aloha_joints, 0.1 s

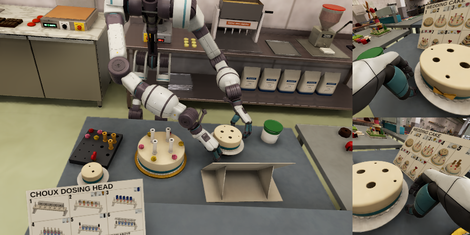R joints 80 -9 -90 55 59 -35 35, 681 424 37, -22 28 -94, 77 64 1, 38, tips 21 29 153, 30 87 154, 6 88 154. L joints -3 33 21 113 15 -59 65, 509 578 38, 30 -18 -94, -55 -84 -2, 38, tips 21 -29 153, 30 -87 155, 6 -87 155. Torso joints 494. Base. Camera 1684 205 1021, -79 1 -61, -5 100 8
[-0.053, 0.570, 0.358, 1.965, 0.264, -1.035, 1.134, 0.32, 0.021, -0.029, 0.153, 0.030, -0.087, 0.155, 0.006, -0.087, 0.155, 1.392, -0.149, -1.563, 0.955, 1.028, -0.604, 0.613, 0.32, 0.021, 0.029, 0.153, 0.030, 0.087, 0.154, 0.006, 0.088, 0.154, 0.494, 0.000, 0.000, 0.000]

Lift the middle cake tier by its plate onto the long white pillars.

[-0.026, 0.561, 0.336, 1.964, 0.242, -1.052, 1.141, 0.32, 0.021, -0.029, 0.154, 0.030, -0.087, 0.155, 0.006, -0.087, 0.155, 1.385, -0.160, -1.566, 0.966, 0.989, -0.611, 0.653, 0.32, 0.021, 0.029, 0.153, 0.030, 0.087, 0.154, 0.006, 0.088, 0.154, 0.495, 0.000, 0.000, 0.000]
